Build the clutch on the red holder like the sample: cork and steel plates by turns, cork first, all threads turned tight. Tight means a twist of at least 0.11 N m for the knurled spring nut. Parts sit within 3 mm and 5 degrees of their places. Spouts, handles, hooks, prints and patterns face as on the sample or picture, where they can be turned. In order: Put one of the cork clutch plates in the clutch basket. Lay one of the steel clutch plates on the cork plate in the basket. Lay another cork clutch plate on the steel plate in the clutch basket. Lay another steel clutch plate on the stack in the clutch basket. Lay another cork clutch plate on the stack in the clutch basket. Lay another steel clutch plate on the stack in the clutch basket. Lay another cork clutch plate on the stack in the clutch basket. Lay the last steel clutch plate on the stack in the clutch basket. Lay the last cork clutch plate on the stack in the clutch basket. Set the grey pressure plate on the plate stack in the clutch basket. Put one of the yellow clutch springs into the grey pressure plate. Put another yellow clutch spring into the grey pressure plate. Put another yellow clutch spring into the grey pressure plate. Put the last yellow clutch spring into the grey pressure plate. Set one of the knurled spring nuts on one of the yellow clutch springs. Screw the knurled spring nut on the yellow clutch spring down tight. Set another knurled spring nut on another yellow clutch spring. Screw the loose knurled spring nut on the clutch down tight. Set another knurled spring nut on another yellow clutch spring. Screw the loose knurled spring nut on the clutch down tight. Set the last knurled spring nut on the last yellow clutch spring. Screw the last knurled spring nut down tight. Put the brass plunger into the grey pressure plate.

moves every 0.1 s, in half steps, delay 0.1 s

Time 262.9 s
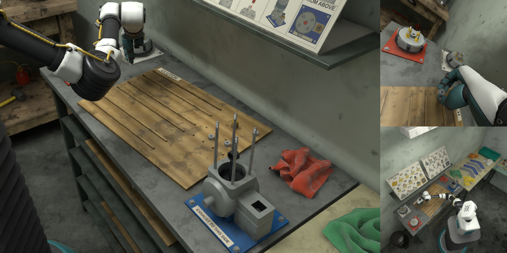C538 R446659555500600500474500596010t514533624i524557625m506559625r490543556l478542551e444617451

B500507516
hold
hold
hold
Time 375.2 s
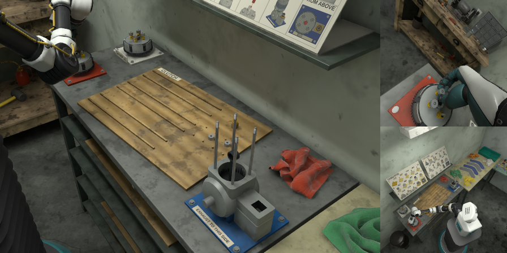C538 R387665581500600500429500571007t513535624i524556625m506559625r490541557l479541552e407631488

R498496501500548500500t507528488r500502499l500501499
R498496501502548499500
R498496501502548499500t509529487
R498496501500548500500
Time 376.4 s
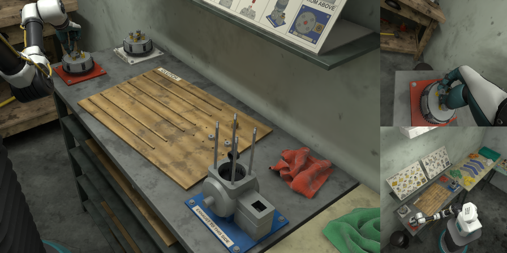C538 R387665581500600500505500600007t511535624i524555625m507560625r490542556l478542551e391641481

R502496499500520500500
R502496499499536498500t514529487m498484492
R500496500499530498500
hold
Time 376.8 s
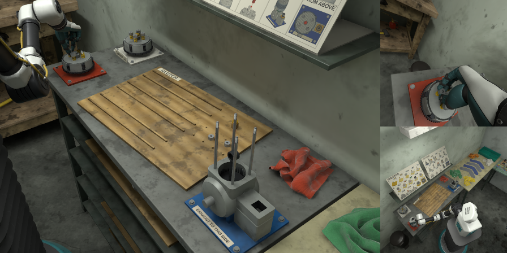C538 R387665581500600500521500598006t511536624i524555625m505559625r490542556l478542551e386641481

Rt516529487m500485492
hold
R502496501499504498500
R502496501499520498500
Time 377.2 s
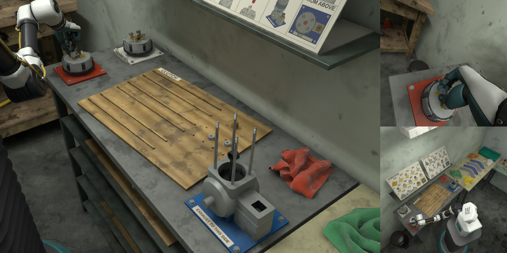C538 R387665581500600500522500597006t512536624i524555625m505559625r490542556l478542551e386641481

R502496499499534498500
R502496499499528498500
hold
hold
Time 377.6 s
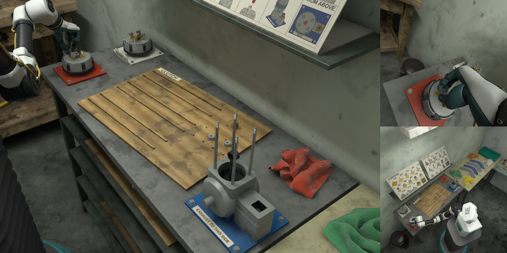C538 R387665581500600500538500592006t512536624i524554625m505559625r490542556l478542551e381641482

R502496499500520500500t516529487
R502496499500536500500
R502496499499530498500
Rt517530486
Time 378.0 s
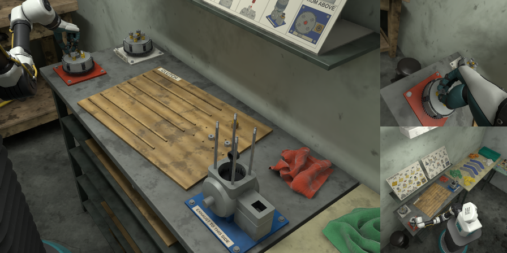C538 R387665581499600501552500586006t512536624i524554625m505559625r490542556l478542551e378641483

hold
hold
R504496499499522498500
R504496499499538498500
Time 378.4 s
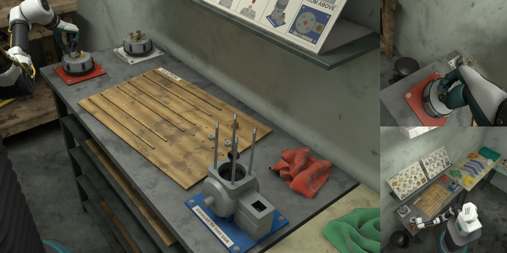C538 R387665581500600501554500584006t512536624i524554625m505559625r490542556l478542551e377641484

R502496499499530498500
hold
hold
R504496499498522501500
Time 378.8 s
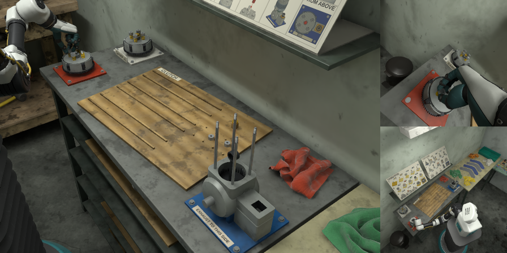C538 R387665581500600501567499574006t512536624i524554625m505559625r490542556l478542551e373640486

R504496499498538501500
R504496499499532498500
hold
Rt495523489m500486494
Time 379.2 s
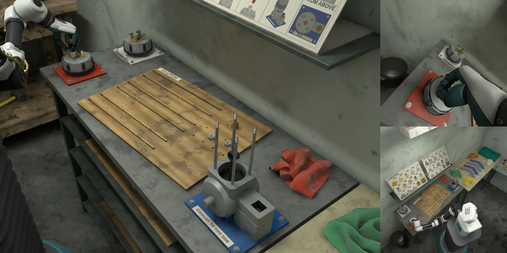C538 R387665582500600501579499561000t527548620i523552624m505558624r490542556l478542551e370638489

R499494490t491514493i498489495r500501500
Rt494512494i498488495
Rt494505498i498492497m500496498r500500502l500499501
Rt492491503i499500499m500503500r500499504l500499503
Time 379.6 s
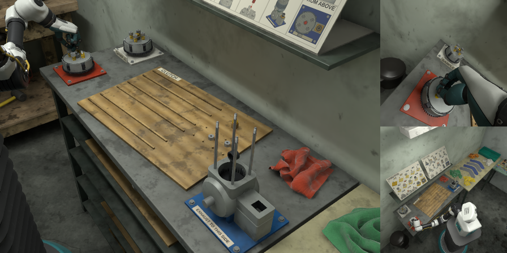C538 R388664582500600501580499560000t527550619i524557625m506555624r490543556l478542551e370638489

Rt490481505i500506500m500508501r500497508l501497506
Rt490480505i500507500m500508501r500498507l501498507
Rt488479505i500505500m500507501
Rt487478505m500503501
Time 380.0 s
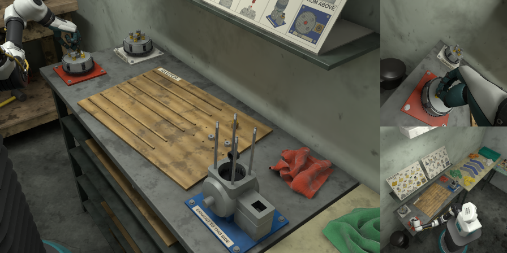C538 R387663582500600502580499560006t524542621i524562625m506563625r490540564l479539558e370638489

Rt486483502r500500502l500500501
Rt493494500m500499500l500500501
Rt500503500
Rt504506500
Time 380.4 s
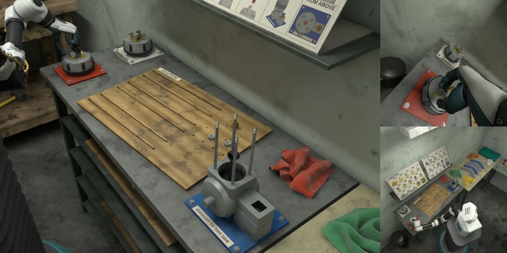C538 R387664581500600500580499560024t511524624i523563625m506564625r490540566l479539560e370638489

hold
Rt502503500
R497494497
R497484497
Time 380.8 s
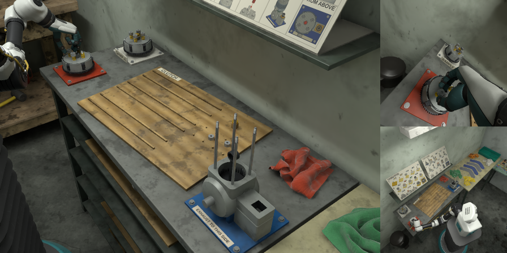C538 R387664582500600500580499560019t514529625i523563625m506564625r490540566l479539560e370638489

R499474498
R499468498
R499472498
R498482499
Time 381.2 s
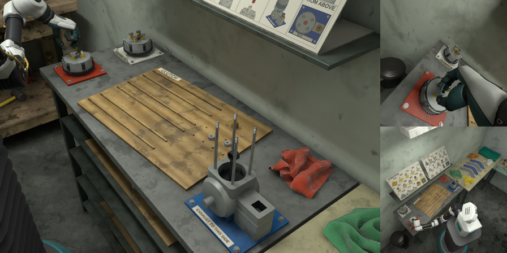C538 R387659581500600500580500560019t515530625i523563625m506564625r490540566l479539560e370637490

hold
hold
hold
B500499497
B499496489
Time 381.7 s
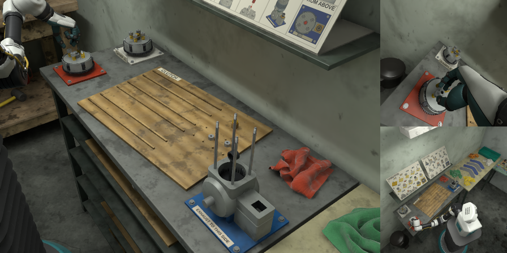C538 R387659582500600500580500560019t515530625i523563625m506564625r490540566l479539560e370637491

B497491476
B494486463
R505496494 B493481451
B491477441
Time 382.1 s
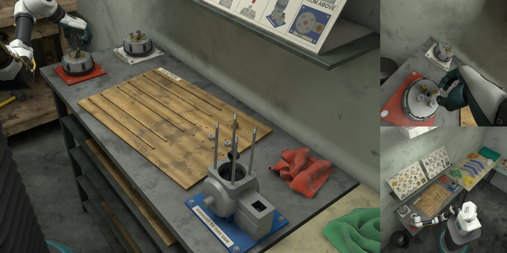C538 R402659576501600500584499554019t515530625i523563625m506564625r490540566l479539560e377637488

B490475433
B489473426
B488471421
B487470419
